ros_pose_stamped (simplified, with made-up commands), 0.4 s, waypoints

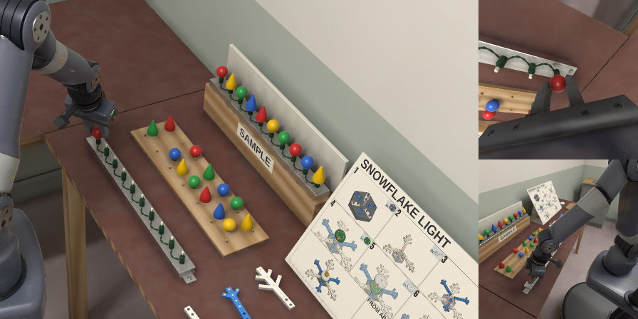R 361 368 862, 21 25 -94, -77 64 0, 28. Camera 72 -1093 2113, 31 68 -66, 94 -32 11
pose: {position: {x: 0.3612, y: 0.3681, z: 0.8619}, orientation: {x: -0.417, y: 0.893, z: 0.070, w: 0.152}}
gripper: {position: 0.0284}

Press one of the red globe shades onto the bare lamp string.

pose: {position: {x: 0.3616, y: 0.3682, z: 0.8652}, orientation: {x: -0.418, y: 0.894, z: 0.069, w: 0.148}}
gripper: {position: 0.0434}
